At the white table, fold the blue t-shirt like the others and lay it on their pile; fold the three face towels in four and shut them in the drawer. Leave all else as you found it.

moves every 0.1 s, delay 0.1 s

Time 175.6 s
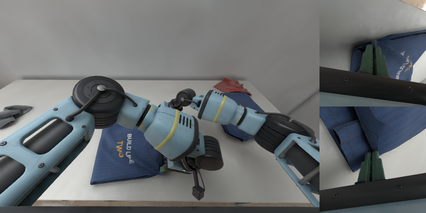C546 R499625339443582500418443499002e590574291 L502625279443582500418443500004e466546294 E500546

R508501500 L499501497
R508501501 L499500498
R509502501 L499501498
R509502500 L500501498
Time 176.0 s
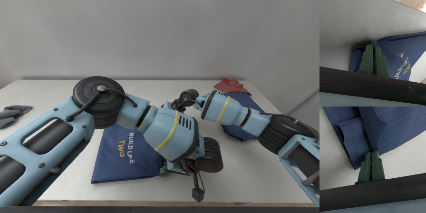C546 R502626339443582500418443499002e591574290 L502625278443582500418443500004e466546294 E500546

R508501500 L500501497
R505501500
hold
hold
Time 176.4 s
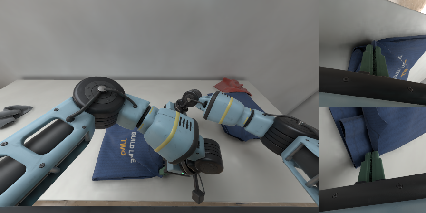C546 R504626339443582500418443499002e594574289 L502625277443582500418443500004e466546294 E500546

R501500501
hold
R500500501500500500520 L500500500500500500519
R500499500 L500499500
R500497500 L500498500
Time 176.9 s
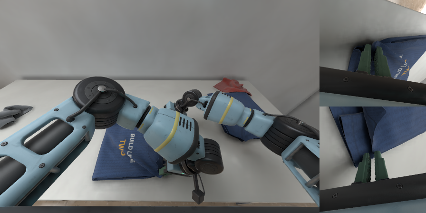C546 R504626340443582500418443499016e594574289 L502625277443582500418443500016e466546294 E500546

R500497500 L500498500
hold
R503501500500500496500 L503500500500500496500
R507502500500500490500 L507500500500500490500
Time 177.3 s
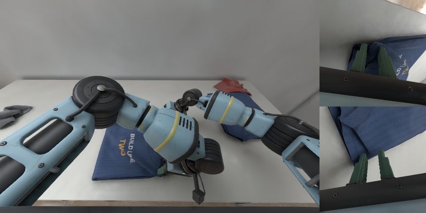C546 R505626340443582500418443500022e594574289 L502625277443582500418443500023e466546294 E500546

R509501500500500487500 L509500501500500487500
R509501500500500487500 L509500501500500487500
R509501500500500487500 L510500500500500487500
R510501500500500486500 L510500500500500487500
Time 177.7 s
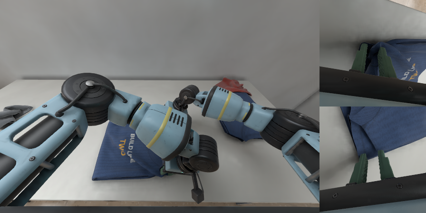C546 R508626340459591500409459500022e592569292 L506625277459591500409459500023e461545296 E500546

R511501500500500487500 L511500500500500487500
R512502499500500489500 L512500500500500489500
R513501499500500490500 L513500500500500490500
R514501500500500489500 L514500500500500490500
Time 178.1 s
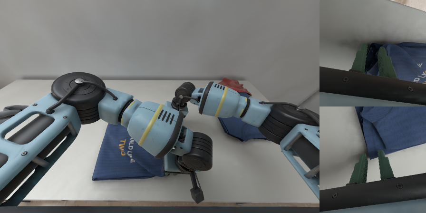C546 R513627339476597500403476500022e589565294 L511625277476597500403476499023e455545297 E500546

R514501500500500489500 L514500500500500489500
R513501500500500490506e496489503 L512500500500500490506e493500501
R512493500500500492500 L506493502500500492500
R512484499500500494507 L498483505500500494505
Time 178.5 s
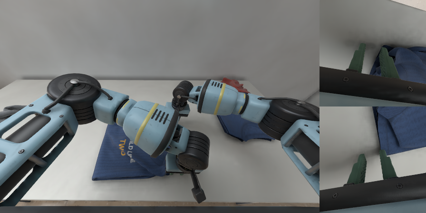C546 R519627340490600500400490500028e587561295 L516625277490600500400490499029e452546298 E500546

R511479499500500496500 L493478506500500496500
R510478499500500496506 L492478506500500496506
R511479499499500496500 L493478506500500496500
R511479499499500496500 L491478507500500497500
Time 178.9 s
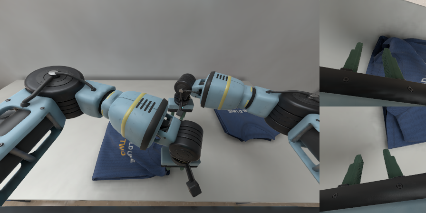C546 R524618339497600500400497500040e588555296 L513616280497600500400497499040e444542299 E500546

R513484499 L477483505499500498500
R516489498 L460489503499500499503e455490498
R518493497 L450493502e450488494
R518493497500500500503 L447494502
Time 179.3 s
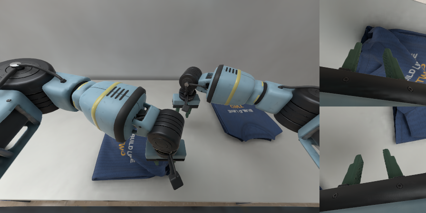C546 R530612339500600500400500500040e592551295 L501609282500600500400500499043e431538299 E500546

R518493498 L448494502
R519495498 L448495502
R518494498 L448494502
R518494497 L447494502500500501503
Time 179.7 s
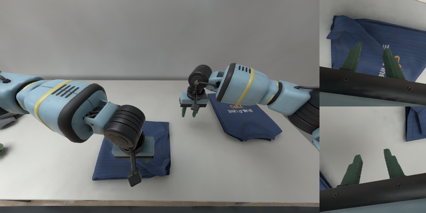C546 R538609338500600500400500500043e599550292 L479607282501600500400501499043e407535293 E500546

R517493497 L448493502e449495468
R518493497500499500503 L448493502e448495462
R519494497 L448494502e452500458
R518493498500500500504 L448494502e453502453
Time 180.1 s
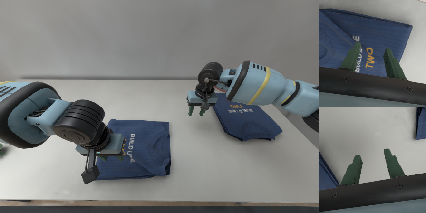C546 R546606337499600500400499499046e605549289 L457604283501600500400501500046e384534279 E500546

R518497497 L447495501e456506449
R518491499 L448492503501500500503
R519494497 L448493502
R518494497 L449494501500500501504
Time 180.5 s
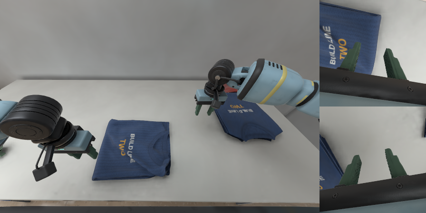C546 R554603336499600500400499499048e611547285 L434601283501600500400501500049e365536256 E500546

R518493498 L448493502
R518494498500500499503 L448494502
R512496498 L465496501
hold
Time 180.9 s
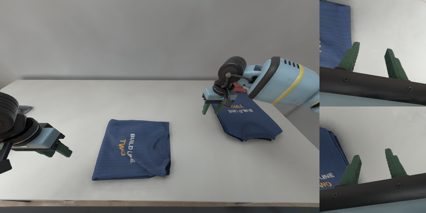C546 R561600335500600500400500499051e616546282 L413598283501600500400501499051e356542234 E500546

L499499501
hold
L500500500
hold
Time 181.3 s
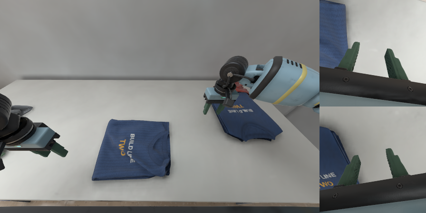C546 R561600334500600500400500499051e617546281 L412598283500600500400500500051e356542231 E500546

hold
hold
R487503500500500501500 L521504500500500501500
R475505500500500502500 L542507499e512488543
R470507500500500502500 L552509499500500502500e518484554
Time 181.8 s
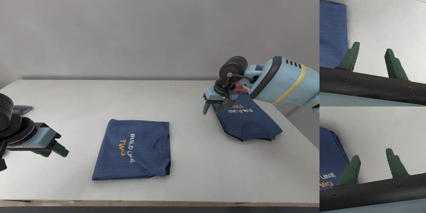C546 R560601334500600500400500499051e616546282 L415598284500600500400500499051e356542234 E500546

R471507501500500502503 L551508499500500502503e523484556
R470507500 L551508497
R470507499500500502500 L551508497500500501500
R470506500 L551508498500500501500
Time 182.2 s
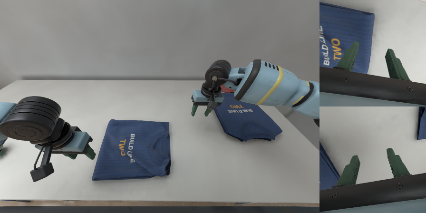C546 R547604334497600500400497499054e609548287 L436602283497600500400497500054e366536258 E500546

R471507500500500502500e482501510 L550508499500500501500e546495550
R470507500 L550508498500500501500e551497546
R470506500500500502503 L551508498500500501503e555499542
R470506500500500502500 L551509497500500501500e554501536
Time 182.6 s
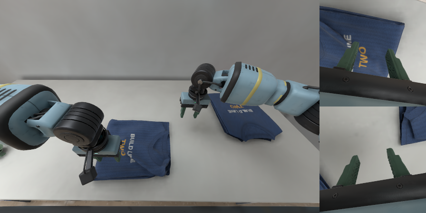C546 R534607334495600500400495499054e601549291 L458606282494600500400494499054e386534280 E500546

R471505500 L549508498
R469506500501500502500 L550508498500500501500
R471510499500500502500 L547510497
R476508500 L538509498
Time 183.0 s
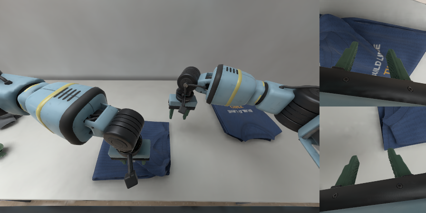C546 R521610334493600500400493499057e591552295 L479610282492600500400492499057e410536294 E500546

R482510500 L525510499
R484511500 L519512499
R485511500 L518512499e520505504
R485512500 L519512498
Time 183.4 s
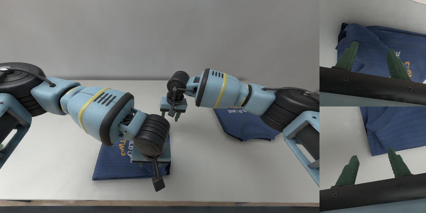C546 R512614334492600500400492499057e584554297 L492614281492600500400492499057e424540298 E500546

R486512500 L519511498
R485510500 L519511498
R486511500 L518511499
R491507500 L511507500
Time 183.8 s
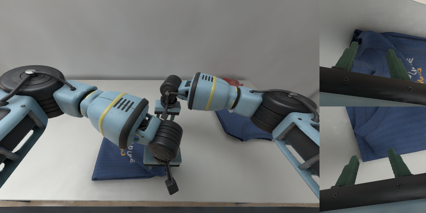C546 R505619334492600500400492499057e577557298 L501619280492600500400492499057e435543299 E500546

hold
hold
hold
R499509502 L498508499500500499500
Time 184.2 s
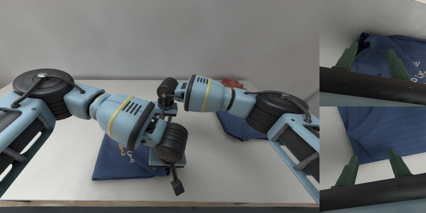C546 R504620334492600500400492499057e576557298 L503620280492600500400492499057e436544299 E500546

R498519505 L496517499500500498500
R498524507500500499500 L495521499500500497500
R499520507500501498500 L496519499500500496500
R500512503 L497512499
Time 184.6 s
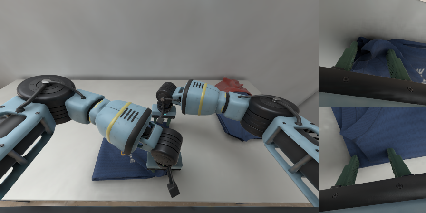C546 R503628336493600500400493500057e573562298 L501628280496600500400496499057e433549299 E500546

R500504501500500500500 L499504499
hold
R500503501
hold
L499503500
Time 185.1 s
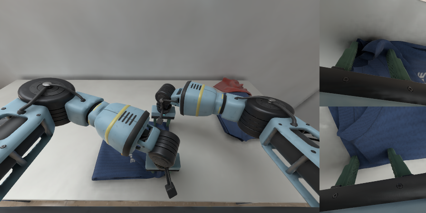C546 R503629337493600500400493499057e572562298 L501628280496600500400496499057e433549299 E500546

L499504500
L499505500
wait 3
R499503501500500500496 L498504500500500499497
R499503501500500500491 L498504500500500499492
R498503500 L498504500
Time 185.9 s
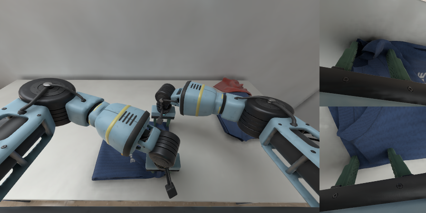C546 R503629337493600500400493499054e572562298 L501628280496600500400496500054e433550299 E500546

R498503500500500500496 L498504500500500499496
R498503500 L497504500
R498503500500500500495 L498505500499500499495
R498503500 L497505500
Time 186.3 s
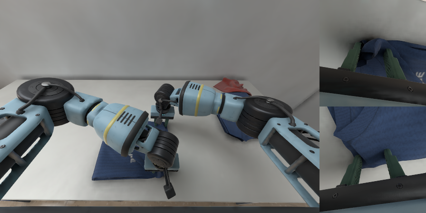C546 R502629337493600500400493499044e571562298 L500628280496600501400496500045e432549299 E500546

R498503500500500500496 L498504500500500499495
R497503500 L497504500
R498503500499500500495 L498505500500500499495
R498503500 L497505500
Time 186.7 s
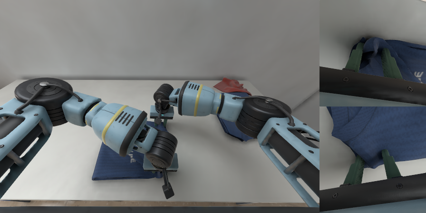C546 R501629337493600500400493499032e570562298 L499628280496600501400496500032e431549299 E500546

R498503500500501500495 L498505500499500500495
R498503500 L497505500
R499503500500500500495 L497505500500500499494
R498503500 L497505500
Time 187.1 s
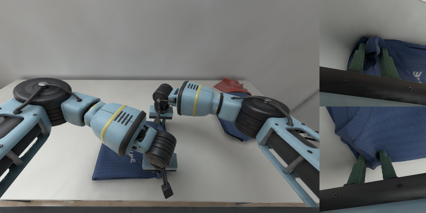C546 R500629337493600500400493500027e570562298 L499628280496600500400496500028e430549299 E500546

R498503500500500500490 L497505500499500500490e499500499
R495503500500500500490 L494505500499500500490e496499499
R494503501499500499492 L493505500500500500492
R495504500499500499493 L494505500500500500493
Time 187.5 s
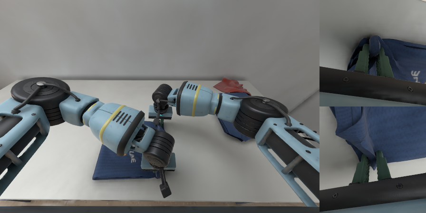C546 R499629337492600501400492500015e568562299 L497629280496600500400496500015e429549299 E500546

R497504500500500500495 L497505500499500500495
R500504500500500500495 L498505500499500500495
hold
hold
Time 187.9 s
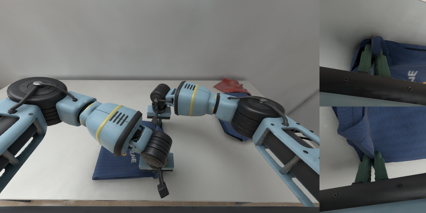C546 R498629337493600500400493499008e567562299 L496629280497600500400497500008e428549299 E500546

hold
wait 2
R499497500500500501500 L497499500500500502500
R498491500 L496492500499500503500
R497487501500500502500 L497488500499499503500
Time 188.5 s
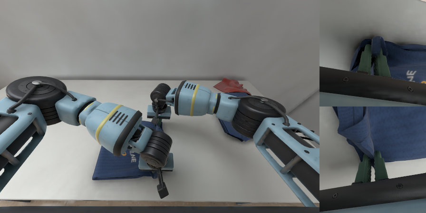C546 R497628337492600500400492499008e568562298 L496628280495600500400495500008e428548299 E500546

R497485501 L498485500500499503500
R499484500500500502500 L498485499500500503500
R498485500500500502500 L498485499500500503500
R498485500500500502500 L498485500500500503500
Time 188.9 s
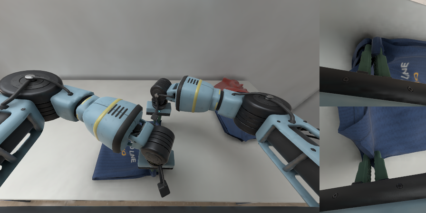C546 R496621337489599500401489499008e569559299 L494621280491600500400491499008e429543299 E500546

R497485500500500502500 L498485500500500503500
R498485500500501502500 L498485500500500503500
R498486500 L498486499500500503500e502487500
R499491500500500501500 L499491499
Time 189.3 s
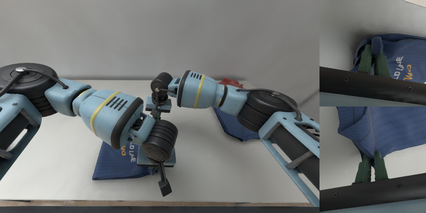C546 R495614337487599500401487500008e570556299 L494614279487599500401487499008e430538299 E500546

hold
hold
hold
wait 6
R501492501500501501500 L498492501500501501500
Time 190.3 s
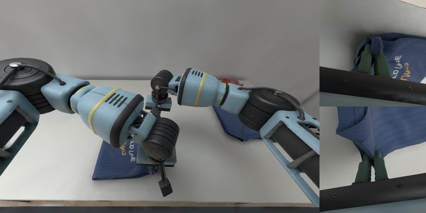C546 R495613337486599500401486499008e570555299 L494613279486599500401486499008e430537298 E500546

R502484501500502502500 L497484501500502502500
R503480501500503502500 L497481501500503502500
R503481500500503502500 L498481501500503502500
R503481501500503502500 L498481501500503502500
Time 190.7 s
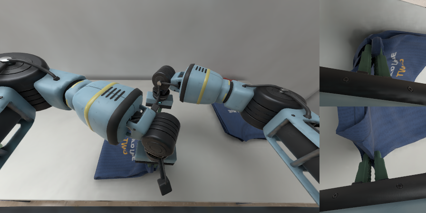C546 R496608337484599500401484502008e572553299 L493608280484599501401484502008e429534298 E500546

R503481501500503502500 L497481501500503502500
R503481501500503502500 L497481501500503502500
R502481501500503502500 L497481501500502502500
R503480501500503502500 L497480501500503503500
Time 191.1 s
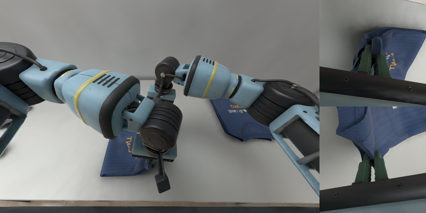C546 R497600337482598501402481506008e575550299 L491600280482598501402482507008e428529297 E500546

R503482501500503502500 L498482501e501486496
R502489501 L499489501500502502500
hold
hold
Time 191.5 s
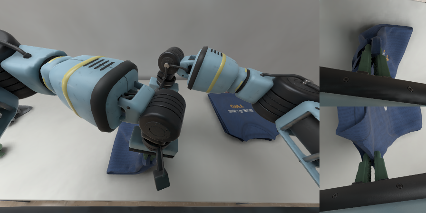C546 R498593338479598502403479510008e577547299 L490593281479598502403479510008e428524296 E500546

L500500500
R500499500
hold
hold
hold
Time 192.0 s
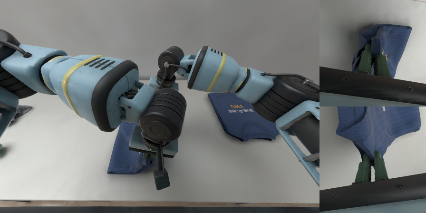C546 R498592338479598502403479510008e577546299 L491592281479598502403479510008e428524296 E500546

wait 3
R506494500500505501500e508494498 L498493503500505501500
R513487501501510502500 L496487507501509501500
R517484501501512502500 L496484509501511502500
R517486500500511502500 L495485508501512503500
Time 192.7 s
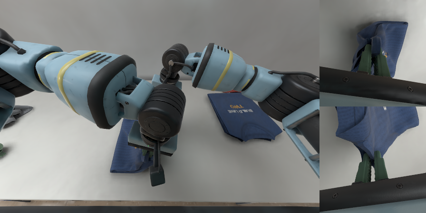C546 R502589338478597506405477520008e582545298 L489589283478597505405477520008e427522295 E500546

R516484500500511503500 L495484509501511503500
R515484500501512502500 L495484509501511502500
R515484500501512502500 L496484509501511502500
R516484501500511502500 L496484508501512503500
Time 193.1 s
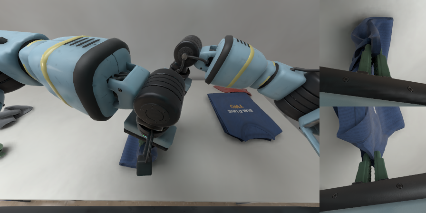C546 R508583338476597510410474534008e588542297 L487583287476597509409474534008e426520294 E500546

R516485501500511502500 L496485508501512503500
R516484501501512502500 L495484509501511503500
R516484500501512502500 L495484509501511502500
R516485500500511502500 L496485509501511502500
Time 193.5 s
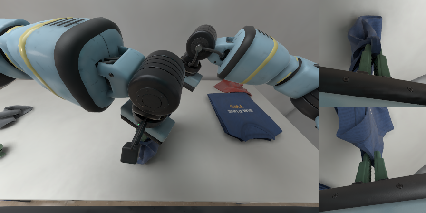C546 R516575338475595516419470550008e596539294 L485575291475596515418470550008e423516293 E500546

R516486500501511502500 L499486511502512502500
R516486499501512502500 L501486514502512502500e498486494
R517486498501512501500 L502486516502512501500e498481491
R517487498501512501500 L503486515501512501500e498486493
